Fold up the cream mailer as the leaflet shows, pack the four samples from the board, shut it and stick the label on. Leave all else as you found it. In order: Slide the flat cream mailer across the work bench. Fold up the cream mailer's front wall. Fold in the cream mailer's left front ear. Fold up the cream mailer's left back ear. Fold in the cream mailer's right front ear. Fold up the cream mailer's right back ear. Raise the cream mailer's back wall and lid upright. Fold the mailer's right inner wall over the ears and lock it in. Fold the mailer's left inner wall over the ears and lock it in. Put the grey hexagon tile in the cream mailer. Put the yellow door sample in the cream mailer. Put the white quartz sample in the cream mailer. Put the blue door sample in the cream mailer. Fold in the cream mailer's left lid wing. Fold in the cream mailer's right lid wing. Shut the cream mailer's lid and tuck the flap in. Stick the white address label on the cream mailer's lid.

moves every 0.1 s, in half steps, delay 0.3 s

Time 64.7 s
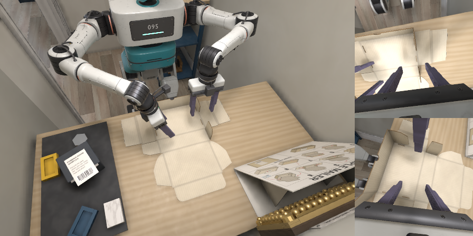C556 R503671353537593508542491410071e414611382 L541664368505599486596500529089e583603437

R460480534476458509468 L498584503
R461490539478458510500e465478514 L499560502
R466494543479458511500 L500538500
R465496544479458511500 L500528500
R465498544481458512500 L502534501
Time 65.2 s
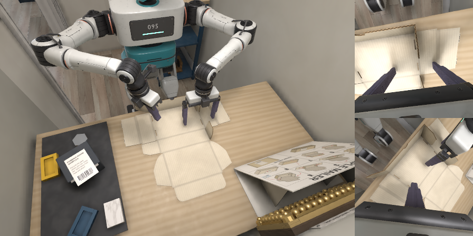C556 R492663359529596497575476438000e403604385 L540683369505599487596499529128e584610436

R466500543482458514500 L502536501
R468500544482458514500
R468500544482460514500
R469500542483458515500
R472502544484458518500
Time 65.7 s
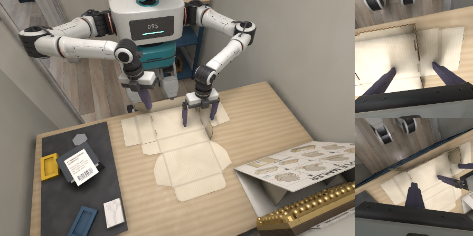C556 R483661372521597487595477479000e395600389 L540685369504599486596500529127e584612436

R478510547486460519500e500482504
R484524552488466516500e511484502
R493540550493474512500
R498568529497486508500
R500588504501496503500
